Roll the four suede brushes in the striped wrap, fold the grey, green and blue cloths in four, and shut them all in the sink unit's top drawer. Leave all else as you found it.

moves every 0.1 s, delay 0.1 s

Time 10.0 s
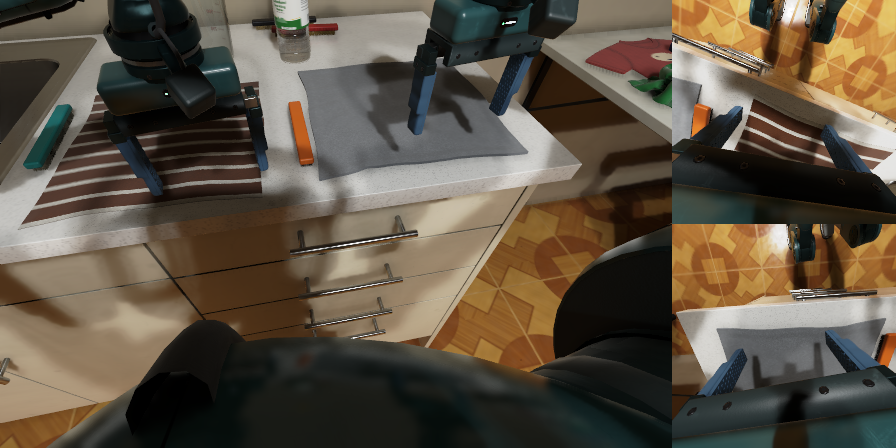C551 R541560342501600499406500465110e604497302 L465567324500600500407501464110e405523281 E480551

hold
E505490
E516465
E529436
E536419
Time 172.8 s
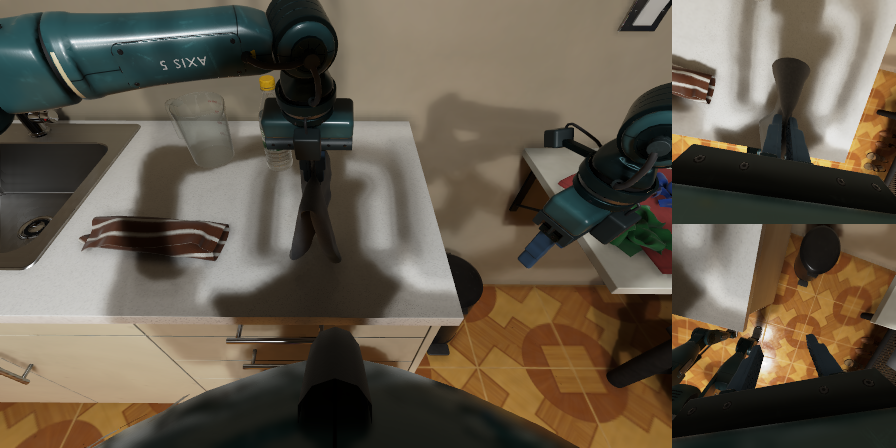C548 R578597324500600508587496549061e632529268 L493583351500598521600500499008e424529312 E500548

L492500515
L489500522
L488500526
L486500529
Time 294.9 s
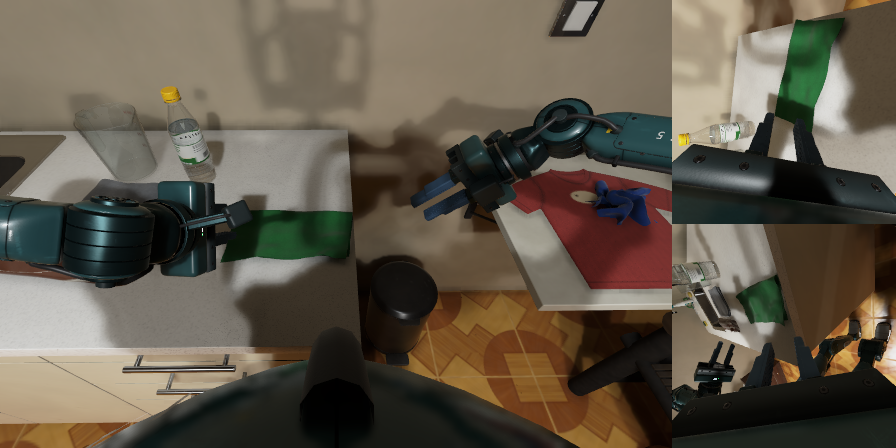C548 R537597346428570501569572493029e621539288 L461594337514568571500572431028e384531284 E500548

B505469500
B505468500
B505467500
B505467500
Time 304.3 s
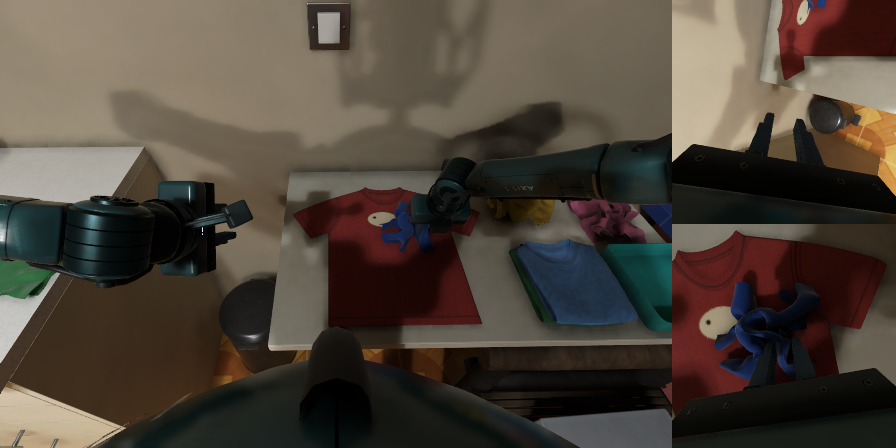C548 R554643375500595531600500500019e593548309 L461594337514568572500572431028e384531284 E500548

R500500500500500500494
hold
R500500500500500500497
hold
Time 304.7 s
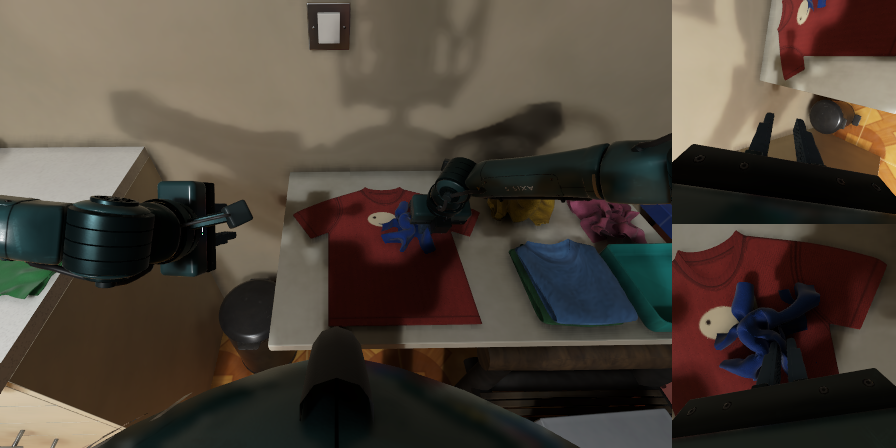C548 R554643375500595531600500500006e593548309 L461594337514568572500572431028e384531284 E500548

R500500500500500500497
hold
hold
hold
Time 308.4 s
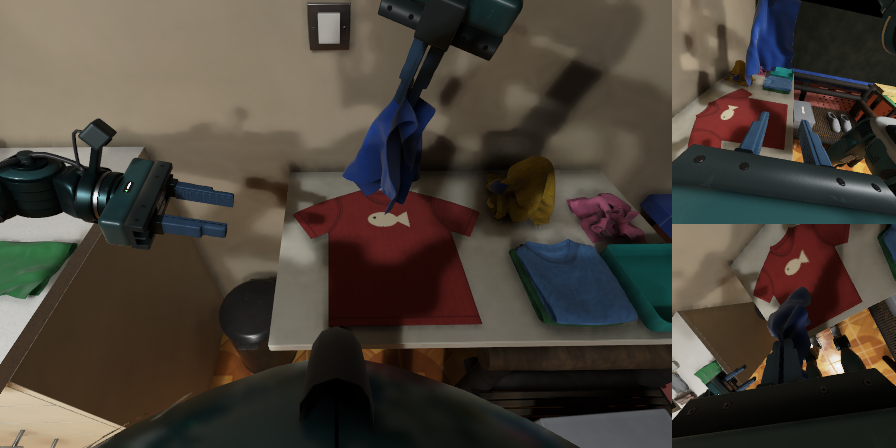C548 R521546340481597517590524464003e596498294 L466580327597525505504505400045e373543266 E500548

R483478483497505505500 L500498499497502495500
R485481485497504504500 L500499499498502496500
R488485489497504504500 L501500499498502497500
R491489492498503503500 L500500499498501498500
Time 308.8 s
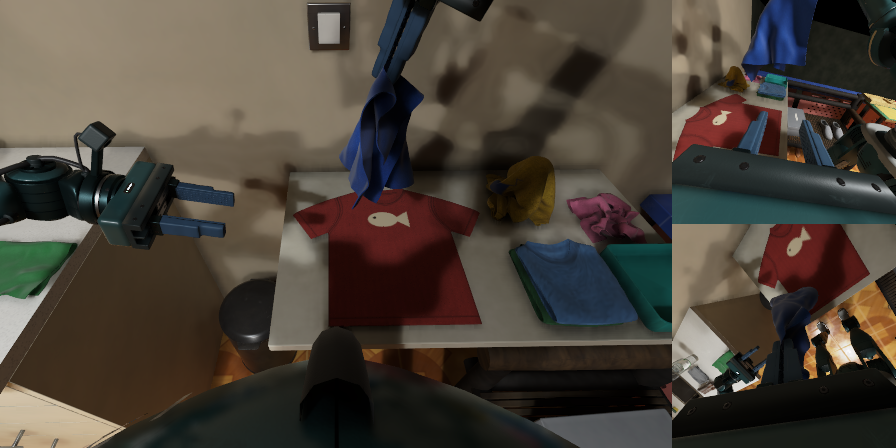C548 R513536333475596514585528455003e594494293 L467579327598519500500501400045e374544267 E500548

R495493495
L500500500500500499500
L500500500
hold
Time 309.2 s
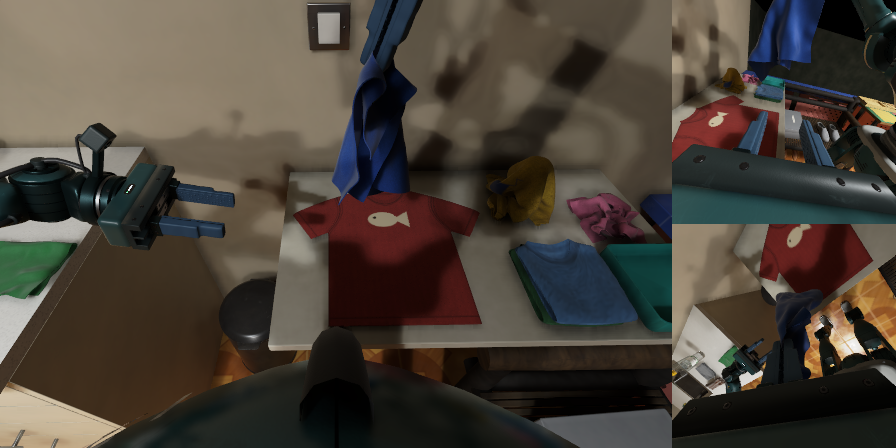C548 R512534331474596513584529454003e593494292 L466579327599517500500500400045e374545267 E500548

hold
hold
hold
hold
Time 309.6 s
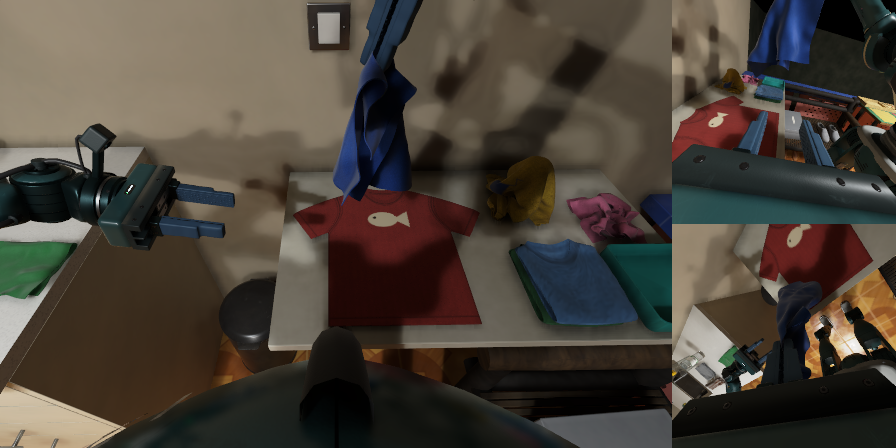C548 R512534332474596513584529454003e593494292 L466579327599517500500500400045e374545267 E500548

hold
hold
hold
hold
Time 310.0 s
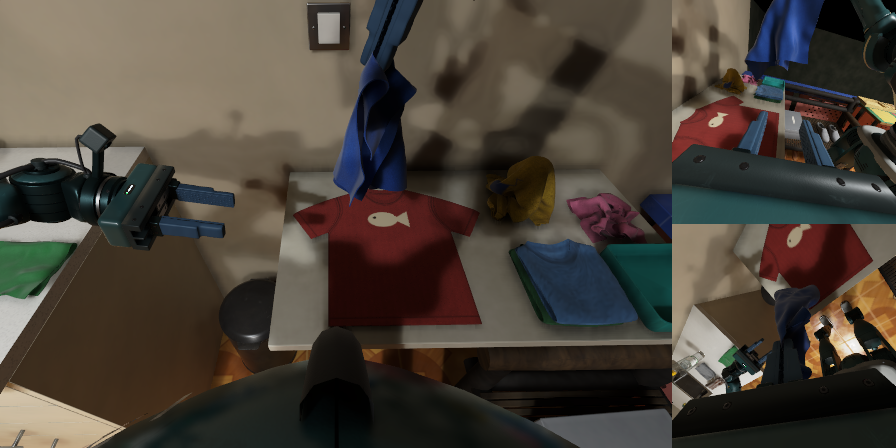C548 R512534332474596513584529454003e593494292 L466579327599517500500500400045e374545267 E500548

hold
hold
hold
hold
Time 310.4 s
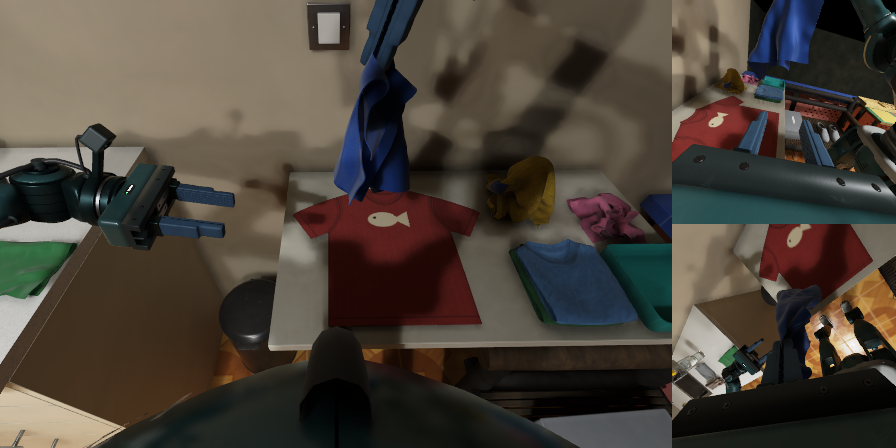C548 R512534332474596513584529454003e593494292 L466579327599517500500500400045e374545267 E500548

hold
hold
hold
hold
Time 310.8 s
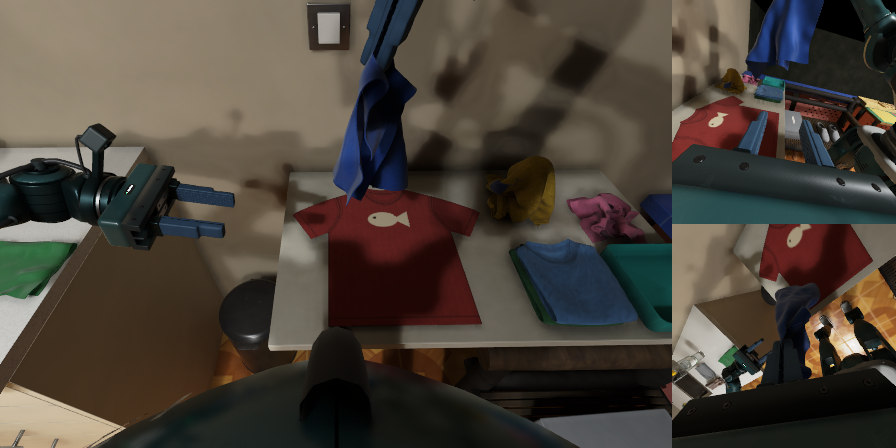C548 R512534332474596513584529454003e593494292 L466579327599517500500500400045e374545267 E500548

hold
hold
hold
hold
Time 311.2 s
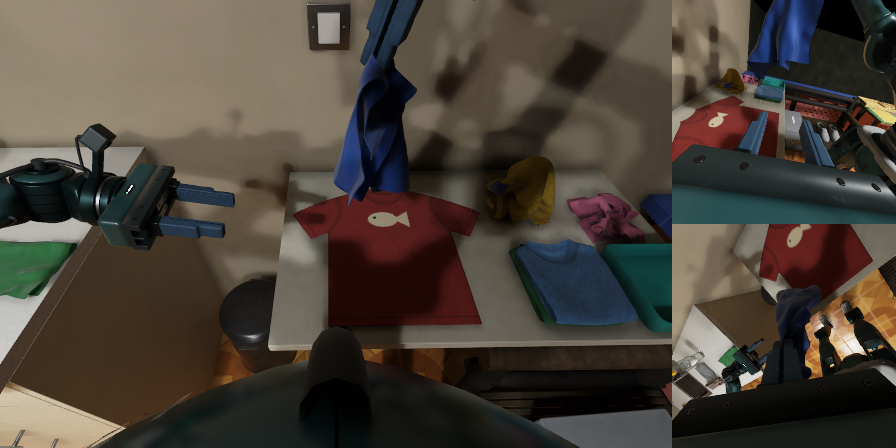C548 R512534332474596513584529454003e593494292 L466579327599517500500500400045e374545267 E500548

R500500501500503500500 L502499500500499500500
R500500502500505500500 L503497501500498500500
R500500502500506500500 L503496502500497500500
R500500502500508500500 L503496502500497500500
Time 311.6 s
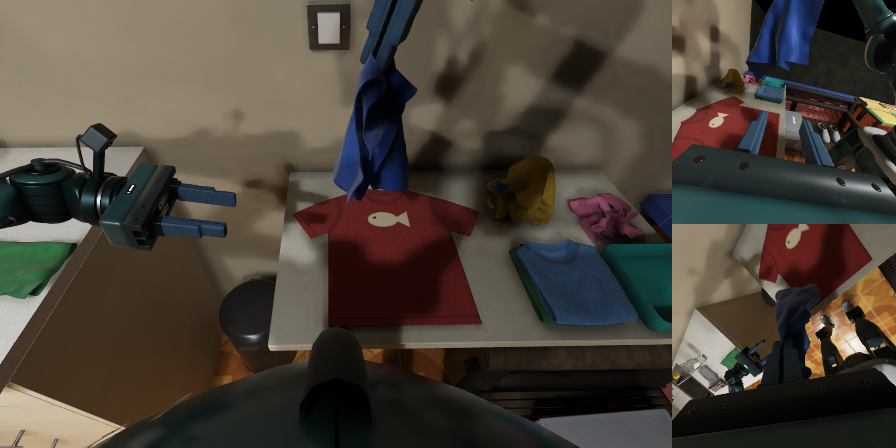C548 R512534332475596515581529449003e593493292 L467578327598517503503500400045e374545267 E500548

R500500502500509500500 L504496501500497500500
R501500503500509500500 L505495502500496500500
R501500503500510500500 L505495502500496500500
R501500503500511501500 L505494502500496500500
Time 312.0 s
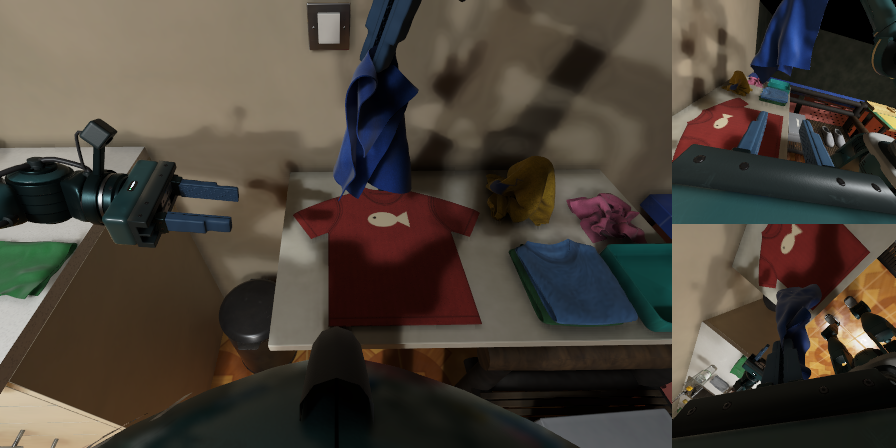C548 R512534333477596518574529439003e592491291 L469576328598517507508500400045e373544266 E500548

R500500503500511500500 L505494503500495499500
R500499504500512500500 L506494502500495499500
R501499504500513500500e495492495 L506494502500495500500
R501500504500513500500e495492495 L506493503500495500497
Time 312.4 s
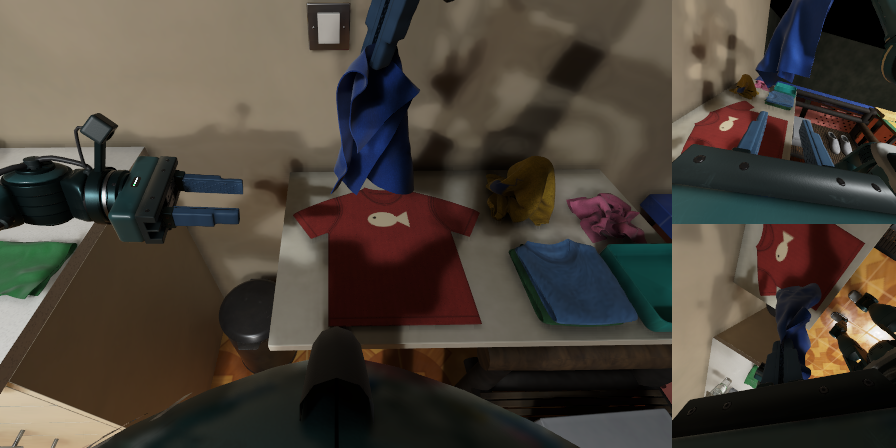C548 R512534335481596522560529425003e590489289 L472573329597516516516500401045e373544265 E500548

R501500503500513500500e494493496 L506493503501495500500
R501500503500513500500 L507493503501495499500
R501500504500514500500 L507492503500494499500
R501500504500514500500 L507493502500494500500
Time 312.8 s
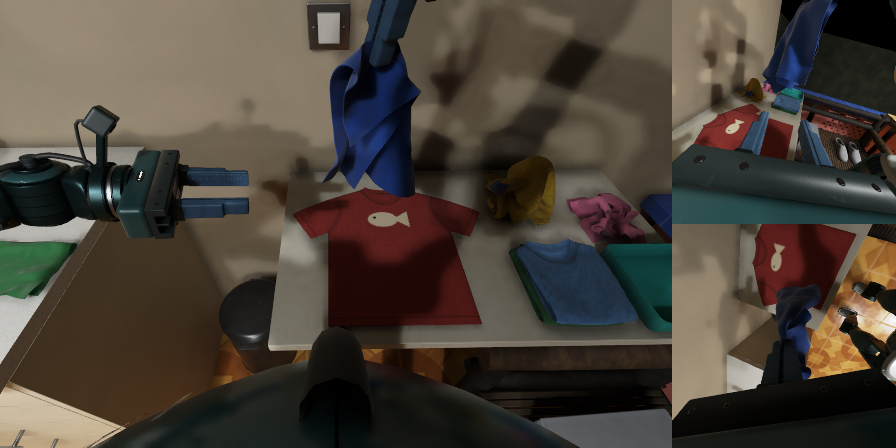C548 R513534337486596526543529414003e587486288 L475570330596516524524500403042e373543264 E500548

R501500504500514500500 L506493502500495500500
R501500504500514500500 L506493503500495500500e500494502
R501500503500513500500 L507493503500494499500
R501500503500513500500 L507493503500494499500
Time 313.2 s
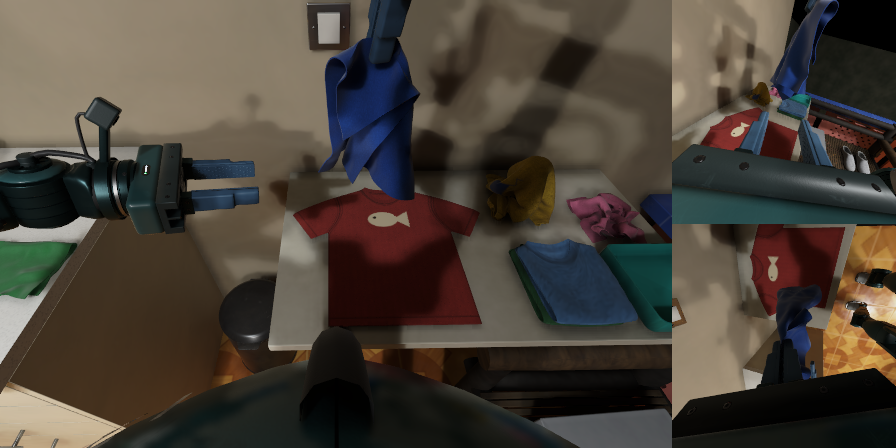C548 R513534338491596528526529408003e584484287 L478567331594515531531501405042e373542265 E500548

R501500503500513500500 L506494503500495500500
R501500503500513500500 L506493502500495500500
R501500503500513500500 L506493502500495500500
R501500503500512500500 L505494502500495500500
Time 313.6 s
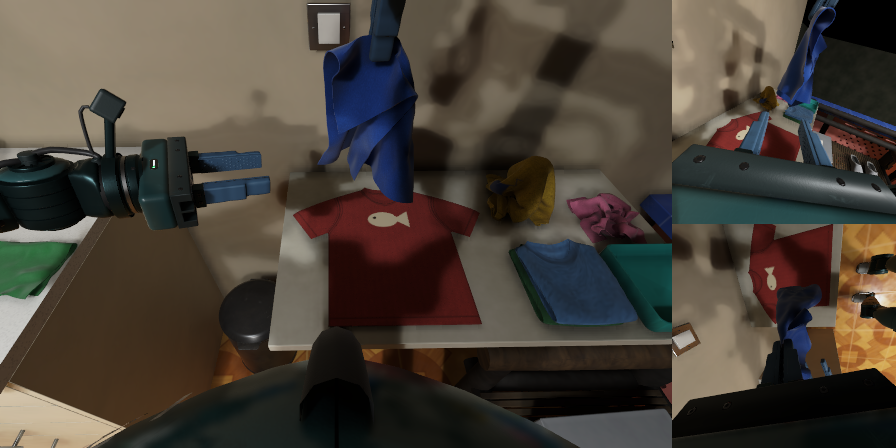C548 R513534339497596529507529405003e580482286 L480564332591515538539500408042e373541266 E500548

R501500503500511500500 L505495503500496499500
R501500502500510500500 L505494502500496499500
R501500502500509500500 L504495502500496500500
R500499502500509500500 L504495502500496500500
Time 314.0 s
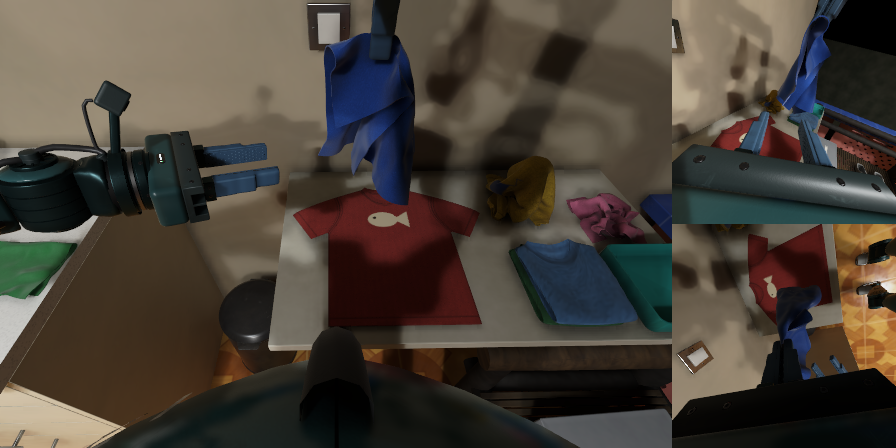C548 R514534341502596529491529405003e577480286 L483562334588514544545500411042e374541267 E500548

R500500502500508500500 L504496502500497500500
R501500502500507500500 L503496501501497500497
R501500502500506501500 L503497501
R500500501500505501500 L502498501500498500500
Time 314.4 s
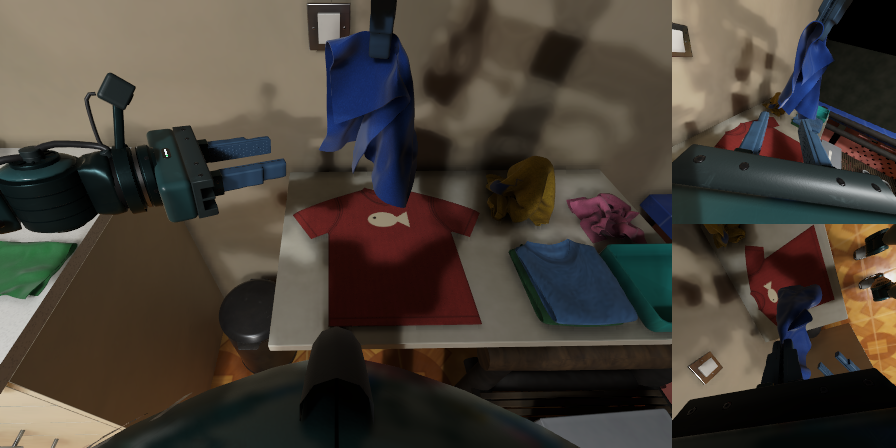C548 R514534342506596529479529407003e575480286 L484560334586514549549500413039e374541268 E500548

L501498501
hold
hold
hold
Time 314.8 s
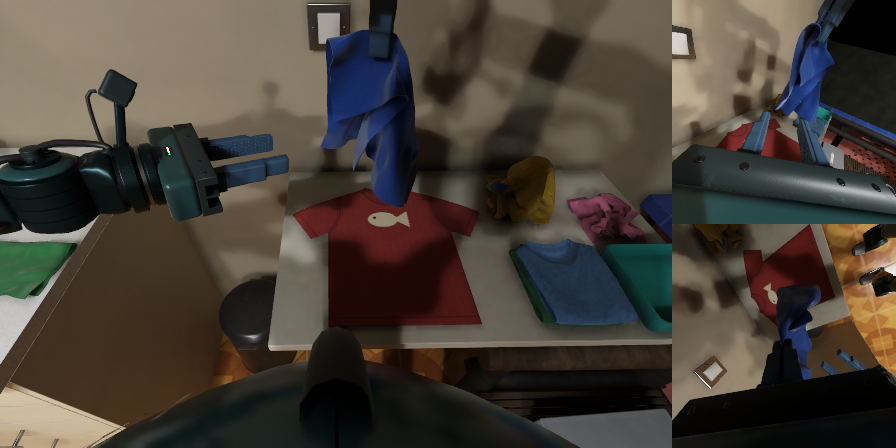C548 R514534342506596529477529407003e575480286 L485559335586514550550500414039e374541269 E500548

hold
hold
hold
hold
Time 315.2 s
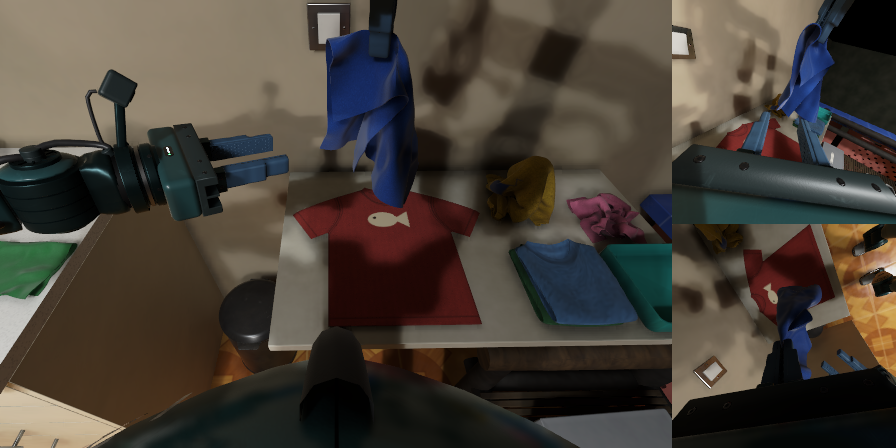C548 R514534342506596529477529407003e575480286 L485559335586514550550500414039e374541269 E500548

hold
hold
L503501503500501500500
L507502507500503500497
L511503511500504500500
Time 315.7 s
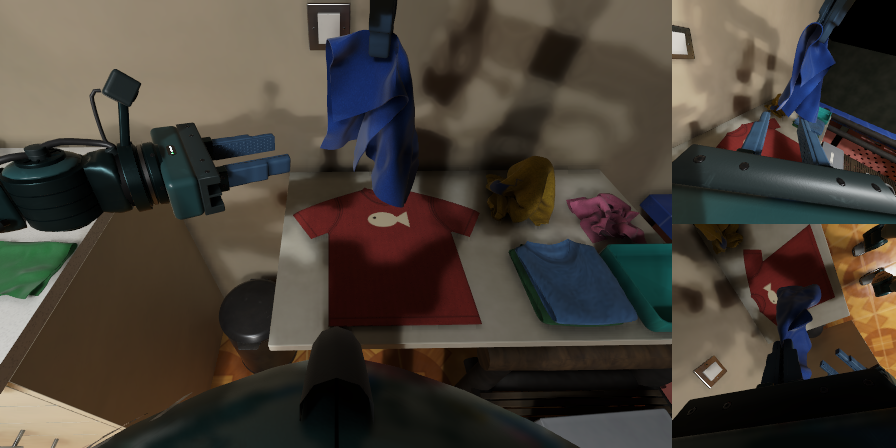C548 R514534342506596529477529407003e575480286 L486560336587514548548500412036e376541271 E500548

L512504513500503500500
L512504513500503500500
L513503513500503500500
L513503511500503500500
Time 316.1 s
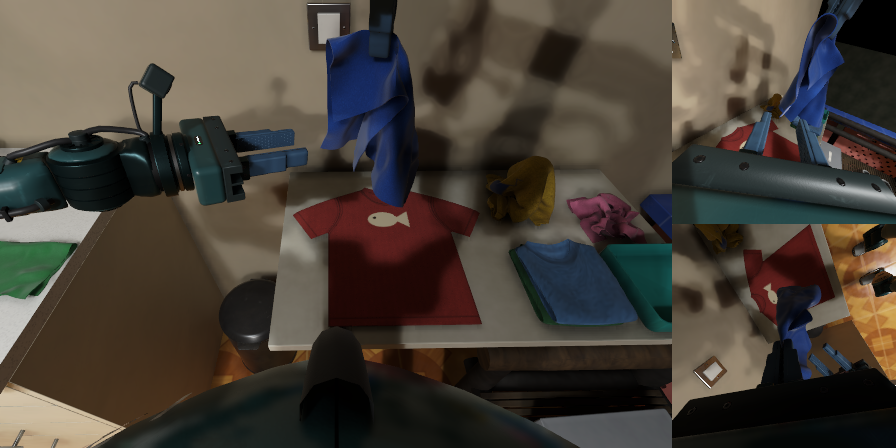C548 R514534342506596529477529407003e575480286 L492561342589514543544500410036e380542279 E500548

L512503509500502500497
L512503508
L513502507
L513502506
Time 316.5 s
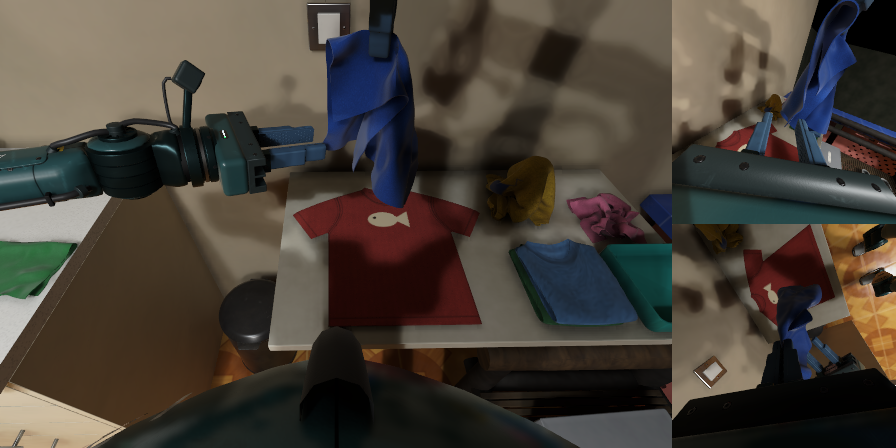C548 R514534342506596529477529407003e575480286 L497563346590514542542500409033e384543286 E500548

L512502505
L511502505
L511501505
L509501503
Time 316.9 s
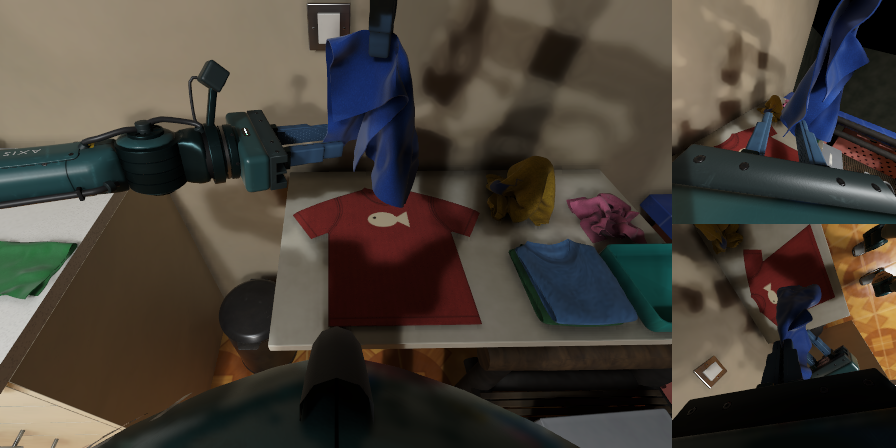C548 R514534342506596529477529407003e575480286 L503563348590514542542500409033e388545290 E500548

L506501502
L503501501
L501500501
hold
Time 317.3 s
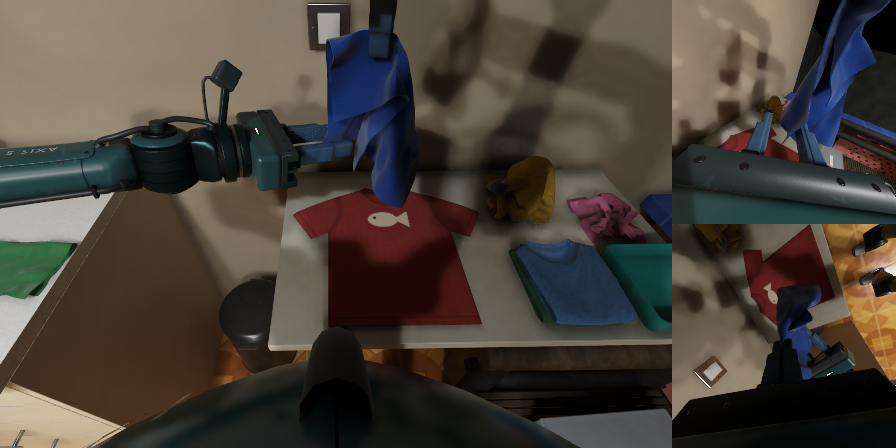C548 R514534342506596529477529407003e575480286 L504564349590514542542500409033e390545292 E500548

hold
hold
L500500499500500500493
hold
L500500500500500500493
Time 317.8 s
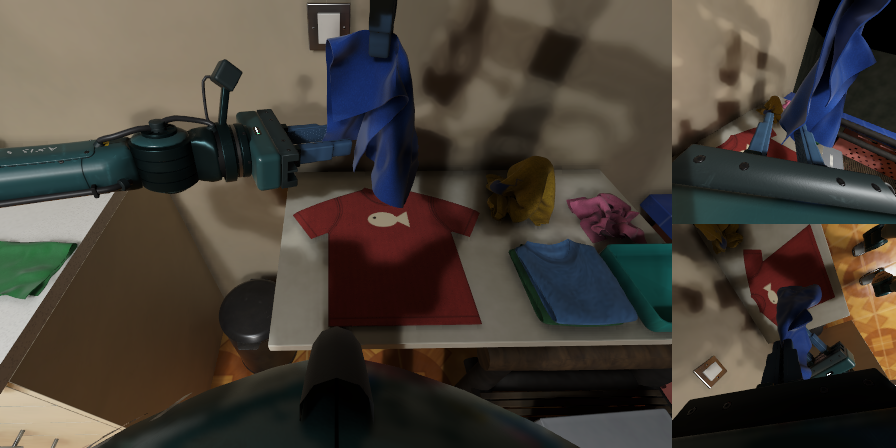C548 R514534342506596529477529407003e575480286 L504564349590514542542500409022e390545291 E500548

L500500501500500500493
L500500500500500500493
L500500500500500500493
L500500500500500500494
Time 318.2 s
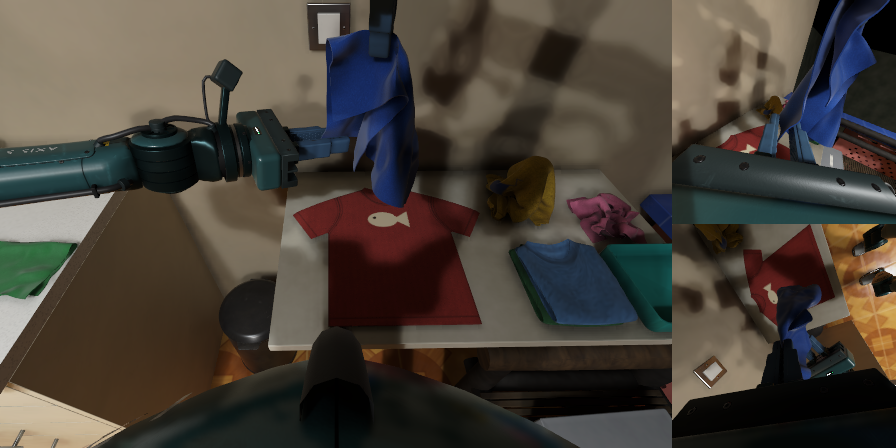C548 R514534342506596529477529407003e575480286 L504564349590514542542500409009e390545292 E500548

L500500500500500500496
L500500500500500500497
L500500500500500500497
hold
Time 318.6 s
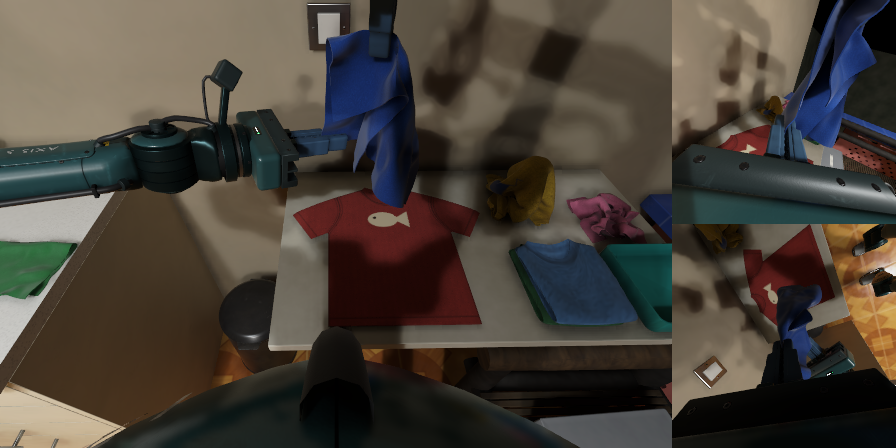C548 R514534342506596529477529407003e575480286 L504564349590514542542500409002e390545292 E500548

hold
L500500500500500500497
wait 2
R507504500500499502500 L499499499500500502504
R515508500500498505500 L497497498500500504500
R522511501499498509500 L497495497499501505500
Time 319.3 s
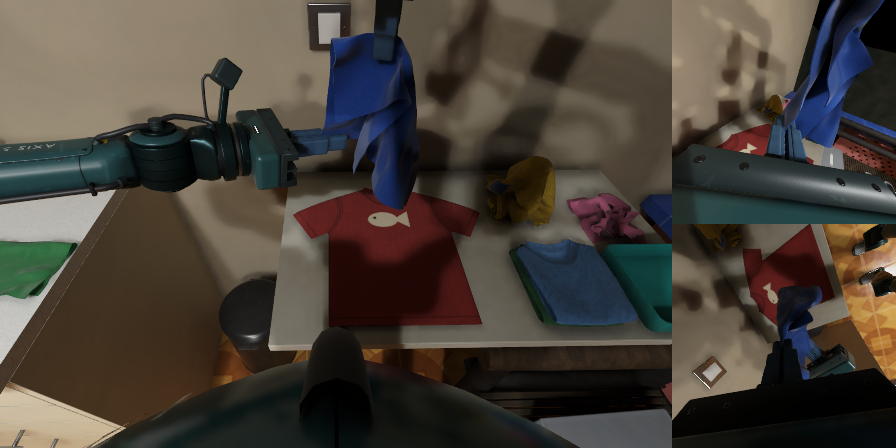C548 R518536342500596529477528407003e580481285 L503563348589517542542501409002e389541291 E500548

R524512501499498510500 L496495496499501506500
R523512501499497510500 L496495496499501508500
R519510500500497509510 L496495496499502508500
R514508500500498507504 L497495497499502508500
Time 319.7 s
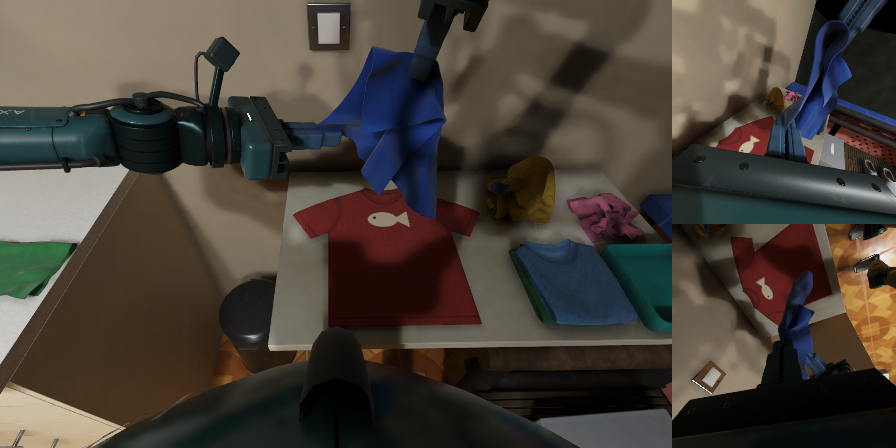C548 R527541342486595527477524406006e596487284 L502561347588526539540504408002e390527291 E500548

R509505499499498506507 L497495498499501508500
R506504499499498505500 L497495498499501509500
R505503499500499505517 L498495498499501510500
R505503498500499505500 L498495498498501510500
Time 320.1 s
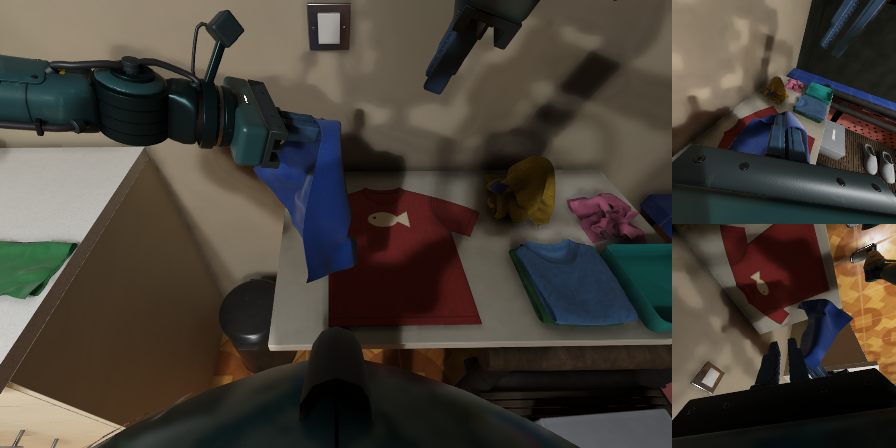C548 R530543342477594526478521405021e603492282 L501558345584538537537507408002e395510289 E500548

R506503498500498506505 L498494497498502511500
R508504498500498508500 L497493496499502512500
R511505497499497509505 L496492496499502513500
R515505497499497511500 L496492496498502514500
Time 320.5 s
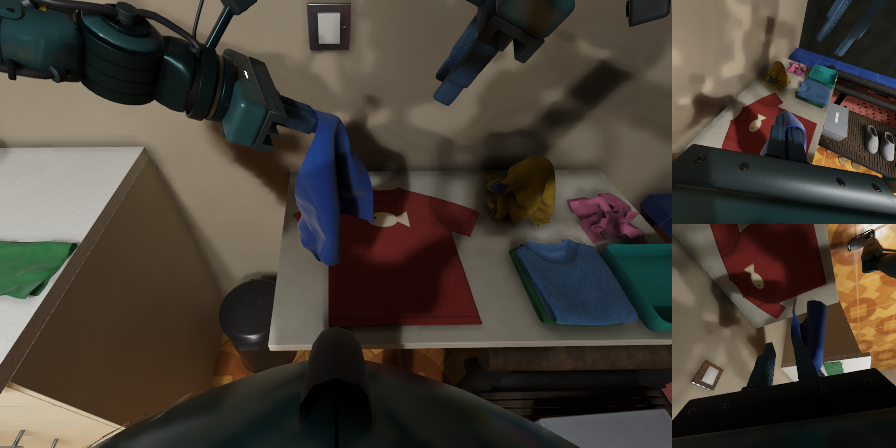C548 R534545341466591525479518404031e611498280 L500555344577554534533511406002e405492283 E500548

R517506496499496513503 L495491495498502514500
R517507495499496514500 L495489494498502515500e526471481
R514507495500496515500 L494489494498502516500e522479484
R508509495500496514500 L494489494498502516500e521482486
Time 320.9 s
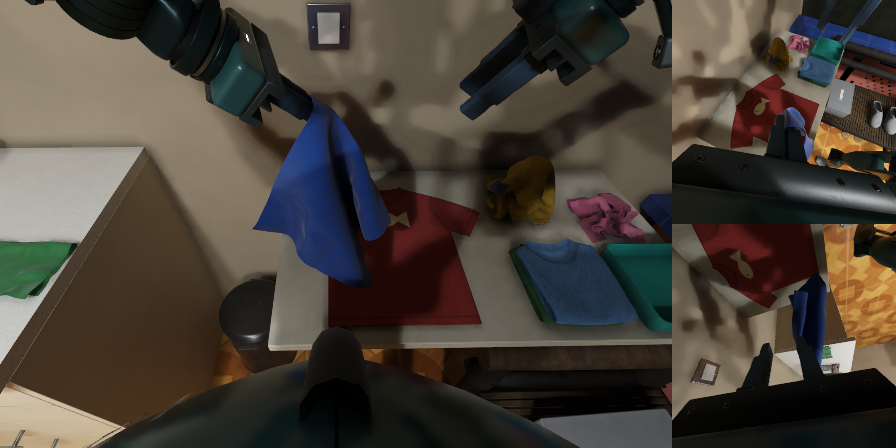C548 R541548338443580521482512402034e623510274 L497550341562573529526515405002e417478276 E500548

R503511495499496513504 L495489494498503515500e521484487
R500513495499496513500 L495489494498503515500e520486488
R499516495499496514500 L495488493498502515500e518489490
R499519495499496514500 L496487493498502515500e516492492
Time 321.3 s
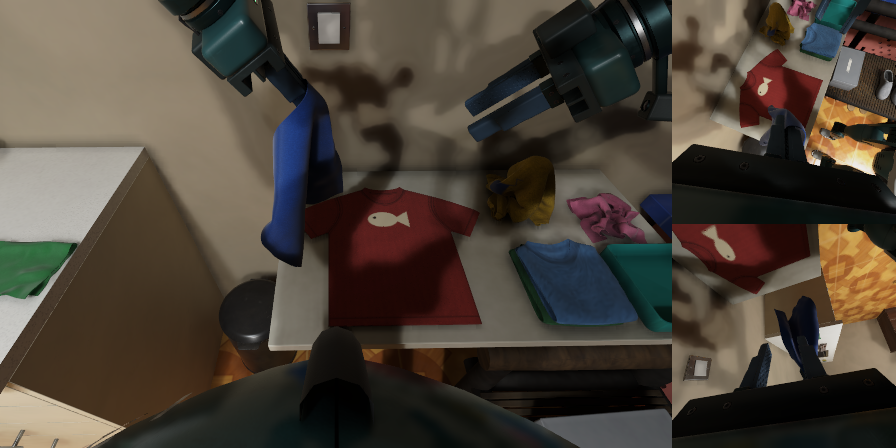C548 R541554336429568516485508401038e629521270 L495545338547585524520517403002e426472270 E500548

R499521495499496513500 L497488493498502515500e515494495
R498521496500496513500 L497489494498503514500e513496498
R498519496500496513504 L497490495498503514500e512498501
R496519496499496512500 L497491495498502514500e512499503
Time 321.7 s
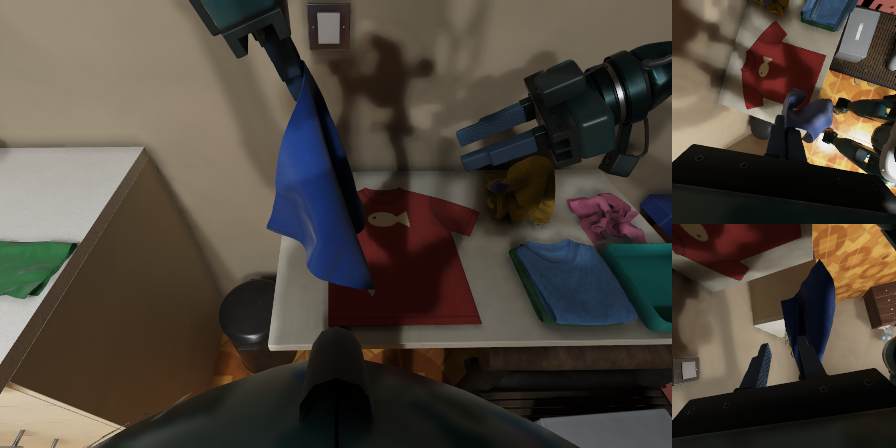C548 R540563334414550510491504400042e632530268 L493540335525595520511517402002e432470269 E500548

R494519496499496512503 L498491494498502514500e513499504
R491518496499496513500 L498492495497503514500e513500506
R489518496500497513500 L497493495497503514500e513502507
R488518496500497512500 L497493496498502513500e511502507
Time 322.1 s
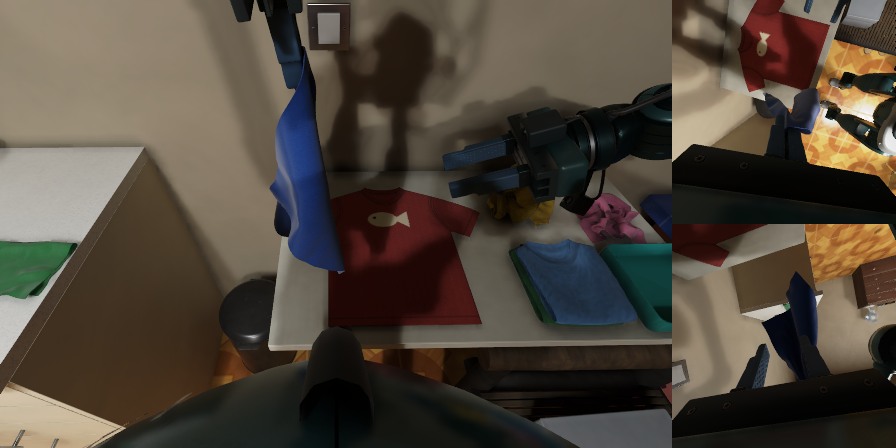C548 R536571332406535505496501400043e632537270 L492537333507598516505516401002e437470271 E500548

R488515496500497510500 L498493496499502512500e510503508
R490512496500497508500 L499495497499502510500e508503507
R493509497499498507500 L499496498499501507500e507502505
R496505499 L499498499499500504500e504501502
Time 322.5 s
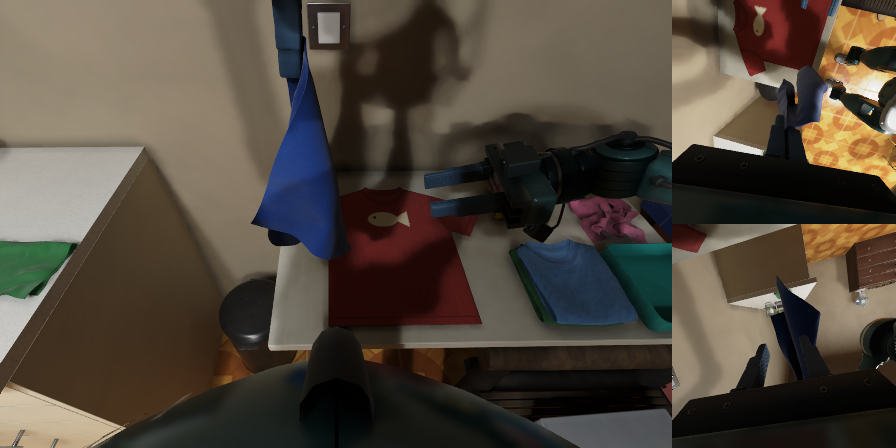C548 R532576330402521500500500400043e630542273 L492534332492599514500514401002e441471274 E500548

Le501500501
hold
hold
hold
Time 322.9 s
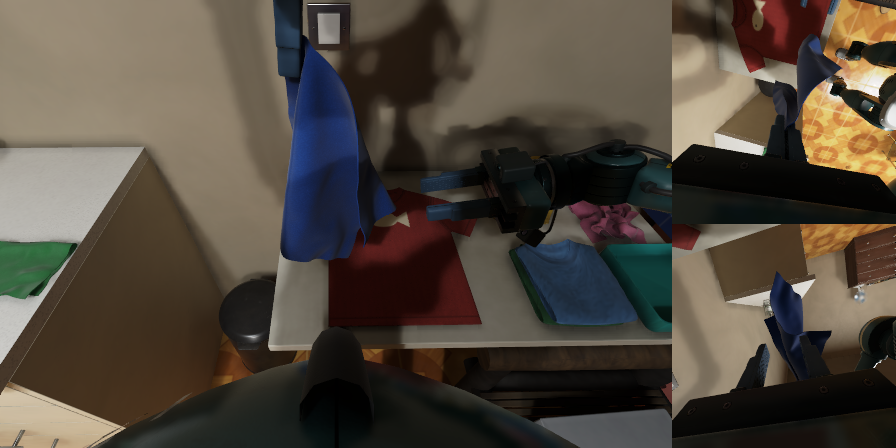C548 R532577330402521500500500400043e630543274 L492534332491599514500514401002e441471274 E500548

hold
hold
hold
hold
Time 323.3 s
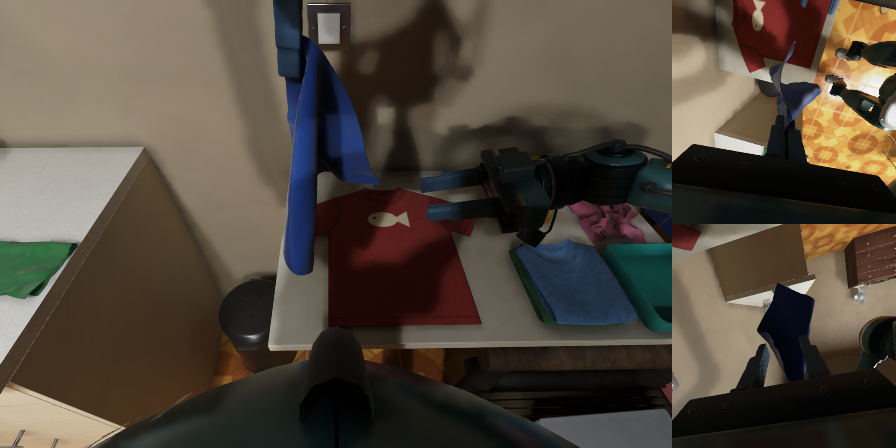C548 R532577330402521500500500400043e630543274 L492534332491599514500514401002e441471274 E500548

hold
hold
hold
hold
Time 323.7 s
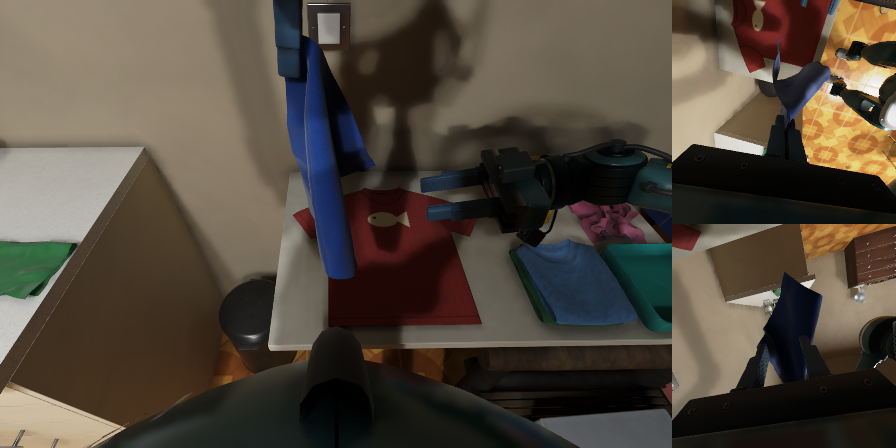C548 R532577330402521500500500400043e630543274 L492534332491599514500514401002e441471274 E500548

hold
hold
hold
hold
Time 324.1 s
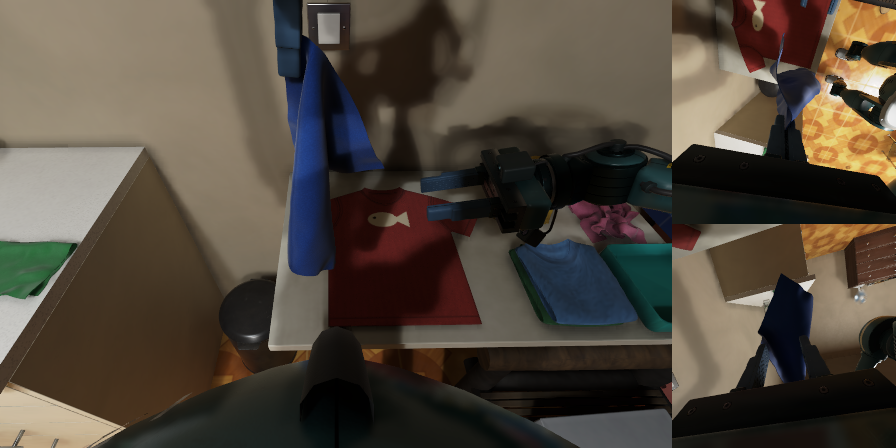C548 R532577331402521500500500400043e630543274 L492534332491599514500514401002e441471274 E500548

hold
hold
hold
hold
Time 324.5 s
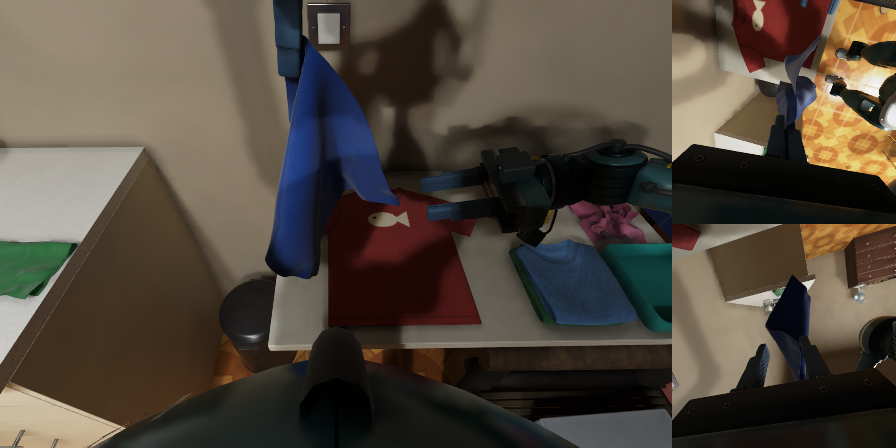C548 R532577331402521500500500400043e630543274 L492534332491599514500514401002e441471274 E500548

hold
hold
hold
hold
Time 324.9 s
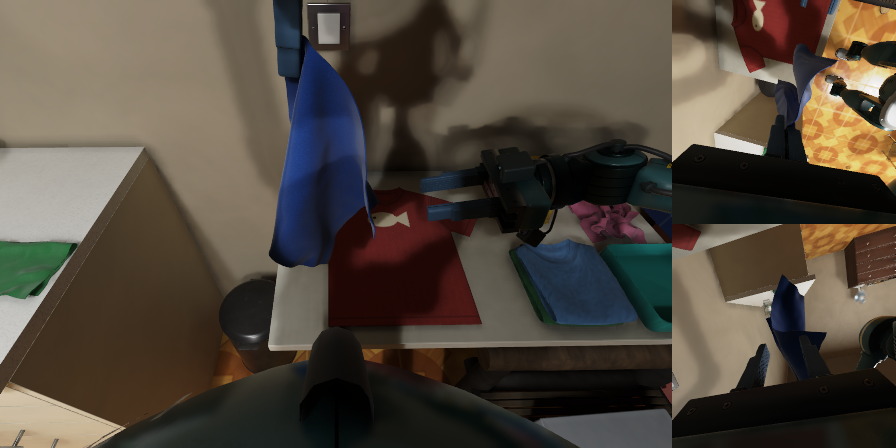C548 R532577330402521500500500400043e630543274 L492534332491599514500514401002e441471274 E500548

hold
hold
hold
hold
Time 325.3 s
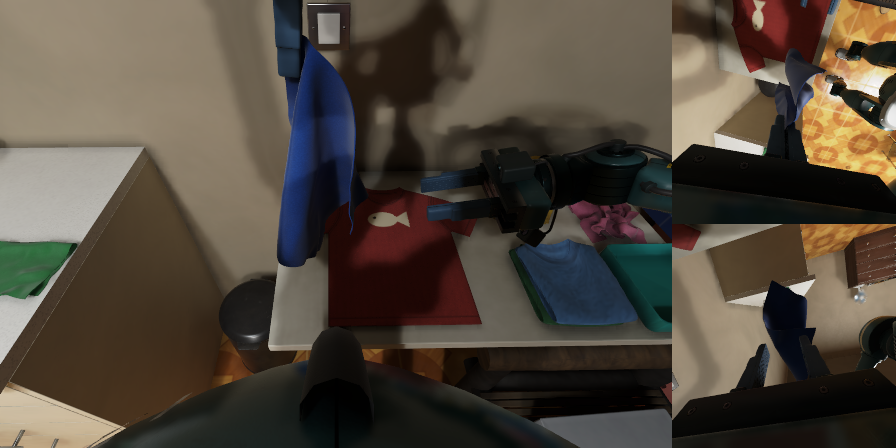C548 R532577330402521500500500400043e630543274 L492534332491599514500514401002e441471274 E500548

hold
hold
hold
hold
